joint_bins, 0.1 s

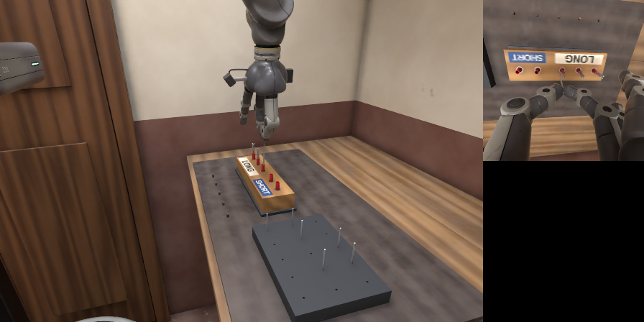R joints 7 49 15 95 -18 42 -90, 640 78 177, 0 12 -99, 2 99 12, 0, tips 0 -12 175, 30 95 177, 0 9 177, -30 96 176. Torso joints 924. Camera 399 -584 397, 24 89 -40, 96 -27 -3

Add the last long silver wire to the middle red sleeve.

127 128 128 130 128 126 130 0 128 128 128 128 128 128 128 128 128 128 128 128 128
